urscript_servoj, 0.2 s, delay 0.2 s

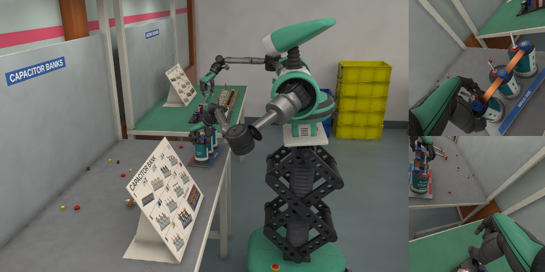R joints 113 77 -109 70 124 -65 -56, 524 -497 223, 1 0 -100, 76 65 1, 16, tips 15 25 124, 15 69 125, 6 44 74, -10 40 66, -21 39 59. L joints 62 41 -72 117 38 -70 49, 467 31 108, 0 -1 -100, -91 42 0, 62, tips 10 -9 124, 26 -86 126, 6 -87 125, -10 -43 56, -22 -42 51. Torso joints 264. Base. Camera 134 1675 784, 18 -92 -36, -98 -18 -3
servoj([1.9677, 1.3472, -1.8999, 1.2161, 2.1666, -1.1327, -0.9732]) # right
rq_move(212) # right
set_thumb([0.015, 0.025, 0.124]) # right
set_index([0.015, 0.069, 0.125]) # right
set_middle([0.006, 0.044, 0.074]) # right
set_ring([-0.010, 0.040, 0.066]) # right
set_little([-0.021, 0.039, 0.059]) # right
servoj([1.0833, 0.7137, -1.2537, 2.0389, 0.6705, -1.2239, 0.8570]) # left
rq_move(90) # left
set_thumb([0.010, -0.009, 0.124]) # left
set_index([0.026, -0.086, 0.126]) # left
set_middle([0.006, -0.087, 0.125]) # left
set_ring([-0.010, -0.043, 0.056]) # left
set_little([-0.022, -0.042, 0.051]) # left
set_torso([0.264])
set_base([0.000, 0.000, 0.0000])

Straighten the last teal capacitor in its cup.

set_ring([-0.010, 0.040, 0.065]) # right
servoj([1.0828, 0.7128, -1.2538, 2.0396, 0.6692, -1.2247, 0.8587]) # left
rq_move(46) # left
set_thumb([0.014, 0.000, 0.124]) # left
set_index([0.024, -0.093, 0.125]) # left
set_middle([0.006, -0.094, 0.125]) # left
set_ring([-0.010, -0.041, 0.062]) # left
set_little([-0.021, -0.040, 0.058]) # left
set_base([0.000, 0.000, -0.0005])
